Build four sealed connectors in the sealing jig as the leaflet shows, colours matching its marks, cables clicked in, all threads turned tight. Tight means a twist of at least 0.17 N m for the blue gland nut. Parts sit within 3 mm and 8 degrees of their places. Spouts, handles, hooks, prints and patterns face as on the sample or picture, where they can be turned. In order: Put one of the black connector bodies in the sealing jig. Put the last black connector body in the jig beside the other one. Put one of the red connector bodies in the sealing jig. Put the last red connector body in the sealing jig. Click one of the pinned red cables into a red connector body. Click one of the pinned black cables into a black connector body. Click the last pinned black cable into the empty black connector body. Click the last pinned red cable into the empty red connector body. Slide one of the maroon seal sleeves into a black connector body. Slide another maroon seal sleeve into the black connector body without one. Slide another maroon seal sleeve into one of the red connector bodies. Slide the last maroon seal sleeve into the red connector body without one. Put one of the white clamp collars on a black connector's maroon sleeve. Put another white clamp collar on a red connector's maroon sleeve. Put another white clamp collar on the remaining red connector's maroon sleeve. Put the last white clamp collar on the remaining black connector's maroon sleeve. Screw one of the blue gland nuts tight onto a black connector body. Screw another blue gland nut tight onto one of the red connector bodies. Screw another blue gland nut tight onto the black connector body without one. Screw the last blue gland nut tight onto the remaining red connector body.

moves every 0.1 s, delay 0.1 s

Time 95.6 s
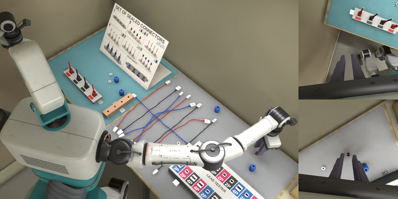C554 R618811408500600500510500401027e554748370 L361771487500600500594500466020e302737454

R500502500
R500511501
R500519500
R501514499
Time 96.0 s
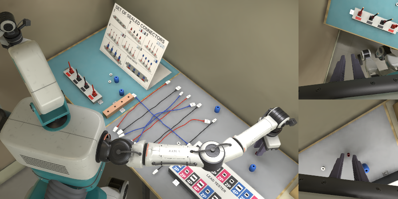C554 R618815408500600500510500401027e554749370 L361771487500600500594500466020e302737454

hold
R500500500
hold
R500500500500500500473
hold
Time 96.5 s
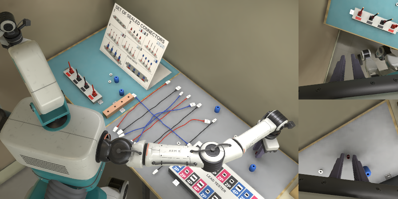C554 R618817408500600500510500401027e554749370 L361771487500600500594500466020e302737454

hold
hold
R500498500
R498485502
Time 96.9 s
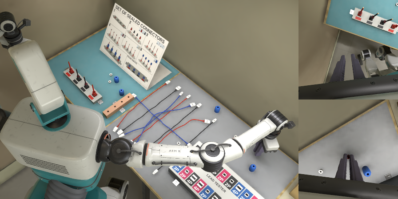C554 R618817408500600500510500401009e554749370 L361771487500600500594500466020e302737454

R493471504
R483463509
R473462514
R465467519
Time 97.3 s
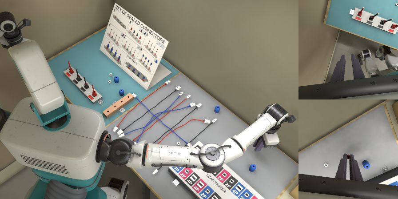C554 R613804411500600500510500401009e553748366 L361771487500600500594500466020e302737454

R460473522
R457479524
R455483524
R454486525
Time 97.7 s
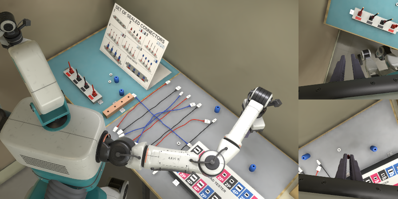C554 R593792421501600500510500401009e553750363 L361771487500600500594500466020e302737454

R453488525
R452490526
R452491526
R452492525e500489510
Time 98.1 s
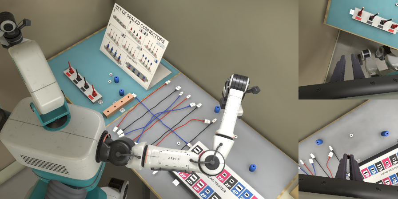C554 R575787431501600500510500401009e553748365 L361771487500600500594500466020e302737454

R451494525e500486511
R450495525e500485514
R450496524
R450496523
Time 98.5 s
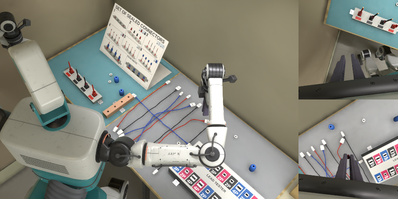C554 R554784441501600500510500401009e553741372 L361771487500600500594500466020e302737454

R450497523
R450498523
R450498522e495481525
R450498521e492478528
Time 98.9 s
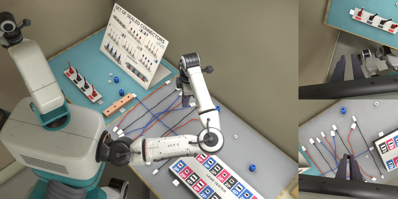C554 R530782451501600499510499401009e551733383 L361771487500600500594500466020e302737454

R450499521501500501500e490479529
R449500520
R449500519
R449500519
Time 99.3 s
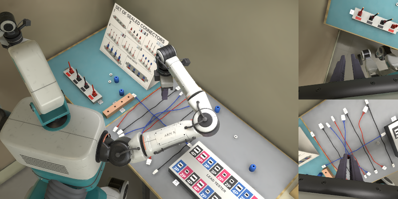C554 R510782459501600500510500401009e546725396 L361771487500600500594500466020e302737454

R449500519e480483535
R449501518e477483535
R450501518e474485534
R450501517e472488534
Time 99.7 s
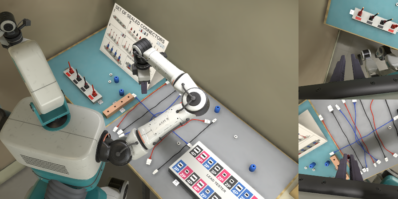C554 R488782466501600500510500401009e535717412 L361771487500600500594500466020e302737454

R449502516e469490533
R449502516e467491532
R449502516e465493530
R449503516e462495529
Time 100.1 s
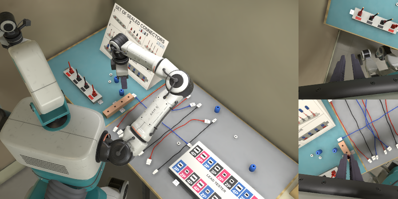C554 R465782473501600500510500401009e520713427 L361771487500600500594500466020e302737454

R449504516e460498527
R449504515e459500525
R451504514e459502522
R458504512e464503517
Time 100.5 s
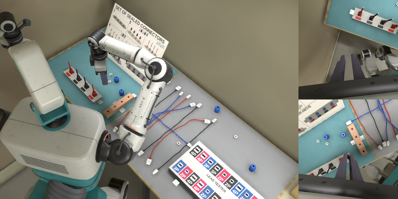C554 R440784480501600500510500401009e501713438 L361771487500600500594500466020e302737454

R469503510e472502511
R483502506
hold
hold
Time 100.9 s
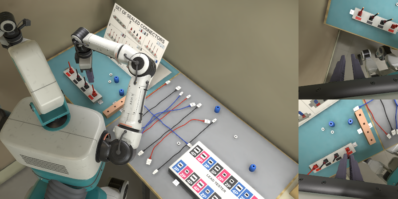C554 R431785483501600500510500401009e493714441 L361771487500600500594500466020e302737454

hold
hold
hold
R500510501
R499518502
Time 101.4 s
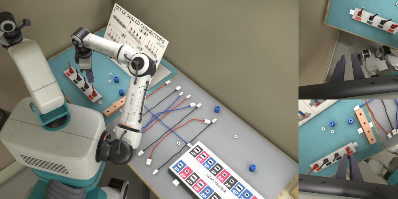C554 R431787483500600500510500401009e493714441 L361771487500600500594500466020e302737454

R499518501
R499514500
R500515500
R500518500
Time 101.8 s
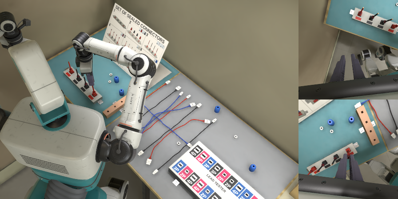C554 R431794483500600500510500401009e493717443 L361771487500600500594500466020e302737454

R500522500
R500525500
R500523500
R500520499
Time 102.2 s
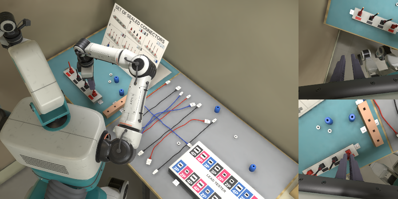C554 R430803483500600500510500401009e493722445 L361771487500600500594500466020e302737454

R500516500
R500512500
R500506500499500500500
hold
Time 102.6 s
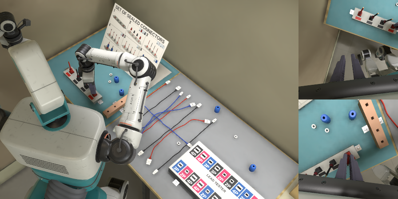C554 R430808483500600500510500401009e493724446 L361771487500600500594500466020e302737454

hold
R500500500
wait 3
R500500500500500500522
hold
hold
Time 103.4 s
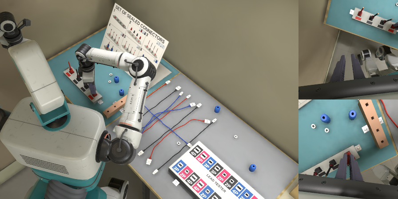C554 R430808483500600500510500401009e493724446 L361771487500600500594500466020e302737454

hold
hold
R500489500
R501475500
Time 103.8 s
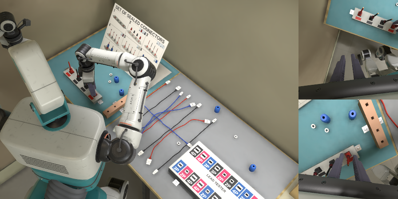C554 R430808483500600499510499401031e493723445 L361771487500600500594500466020e302737454

R501464500
R503460499
R515467494
R530478488
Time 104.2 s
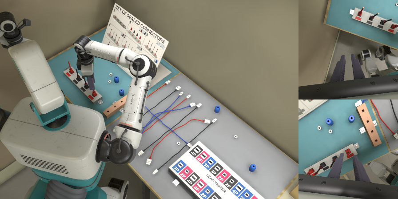C554 R432792483500600500510500401031e496717442 L361771487500600500594500466020e302737454

R541486483
R546491480e542493475
R548495479e542495472
R548497478e541500470
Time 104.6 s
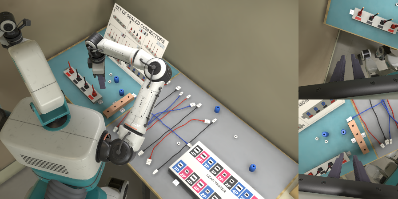C554 R450787475500600500510500401031e514714431 L361771487500600500594500466020e302737454

R547498478e539504469
R547499477e538506467
R546500475e536508464
R546502474e533511462
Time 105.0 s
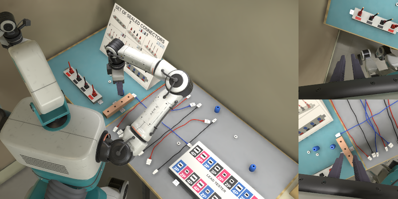C554 R471786466500600500510500401031e532717416 L361771487500600500594500466020e302737454

R545504473e531514460
R544504472e528517460
R543505471e526520457
R542507470e523523455
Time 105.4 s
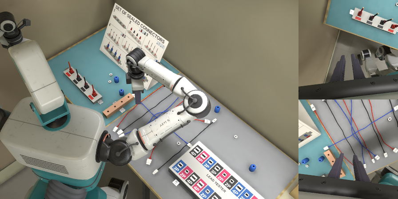C554 R491787454500600500510500401031e545725398 L361771487500600500594500466020e302737454

R541509469e519526454
R540509468e515528453
R540511468
R539513467
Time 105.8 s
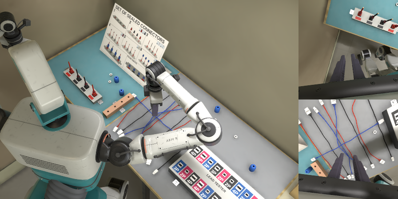C554 R509791440499600500511500401031e553738376 L361771487500600500594500466020e302737454

R537517467
R536520467
R533525469
R530530473
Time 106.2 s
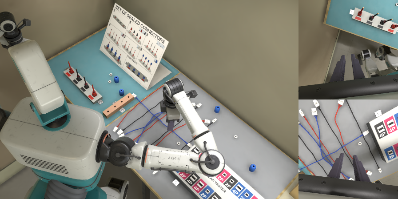C554 R525800426499600500510500401031e552755356 L361771487500600500594500466020e302737454

R521532481
R512529489e492516482
R505518496e496510492
R502507499
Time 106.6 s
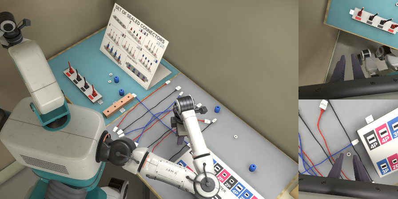C554 R533813419499600500510500401031e548763347 L361771487500600500594500466020e302737454

hold
hold
R498510501
R496519501
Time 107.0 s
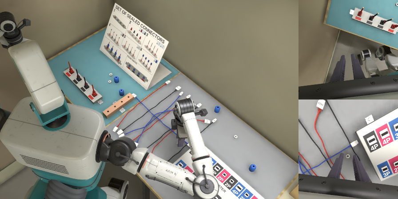C554 R533815419500600500510500401031e548763347 L361771487500600500594500466020e302737454

R497514500
R499504499501500500500
hold
hold
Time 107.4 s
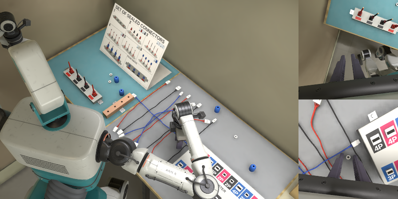C554 R532819418500600500510500401031e547763346 L361771487500600500594500466020e302737454

R500500501500500500479
hold
hold
hold
